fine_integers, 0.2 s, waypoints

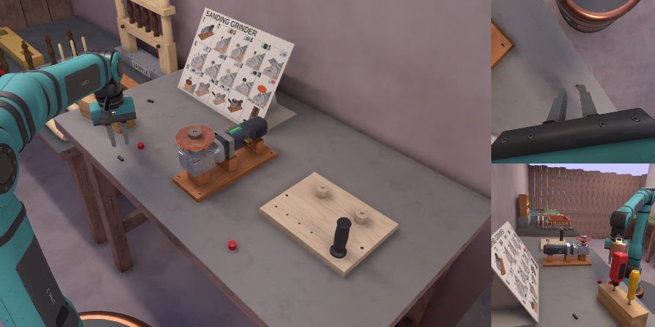R 196 500 92, 1 -1 -100, -99 -13 -1, 24. Base. Camera 341 -538 810, 16 76 -63, 98 -20 0
19565,50031,9215,23627,-20690,174,2376,0,0,0

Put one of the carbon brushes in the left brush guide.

17848,53925,5487,26751,-16528,-13,2376,7,-9,-3
